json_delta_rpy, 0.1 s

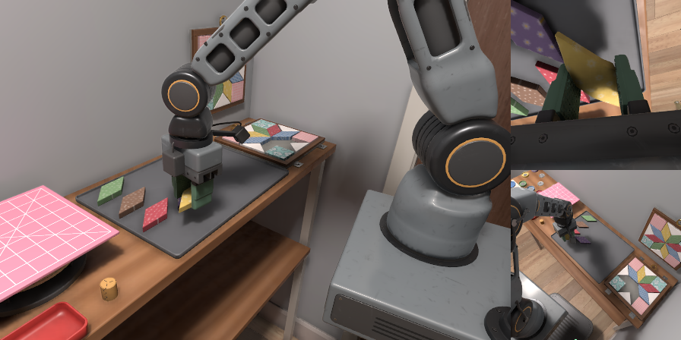R 450 132 60, -1 -1 -100, -96 28 1, 38. Camera 140 590 409, 34 -81 -47, -90 -43 7

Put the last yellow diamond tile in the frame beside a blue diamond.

{"arm": {"position": {"x": -1.4, "y": -18.8, "z": 0.1}, "rotation": {"roll": 0.1, "pitch": -0.1, "yaw": -3.7}, "grip": 0.39}}
